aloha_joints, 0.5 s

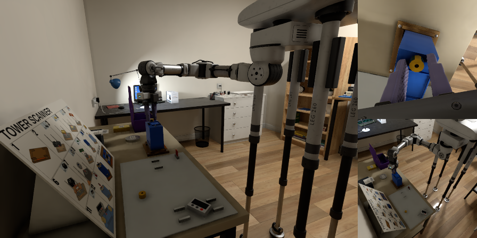R joints 78 93 -87 103 -86 92 -91, 687 -220 961, 0 1 -100, -90 -45 0, 27. Torso joints 668. Base. Camera 862 607 1160, -34 -91 -24, -93 36 -3
[1.365, 1.623, -1.521, 1.805, -1.496, 1.606, -1.590, 0.25, 0.668, 0.000, 0.000, 0.000]

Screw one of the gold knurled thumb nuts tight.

[1.359, 1.615, -1.515, 1.801, -1.504, 1.621, -2.255, 0.25, 0.668, 0.000, 0.000, 0.000]
